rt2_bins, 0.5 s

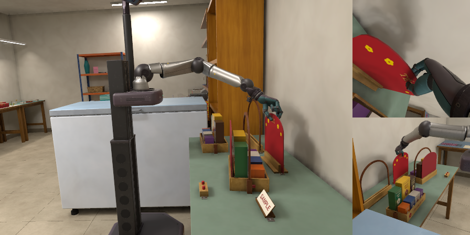R 779 -175 259, 4 -57 -82, 100 4 2, 10, tips 15 35 123, 23 60 125, 7 60 124, -10 40 64, -21 39 58. Base. Camera 386 -1546 523, -9 98 -17, 100 8 -5

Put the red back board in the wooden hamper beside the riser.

0 128 128 128 128 128 128 255 128 133 128 128 122 129 128 123 128 128 128 128 128 128 128 128 128 128
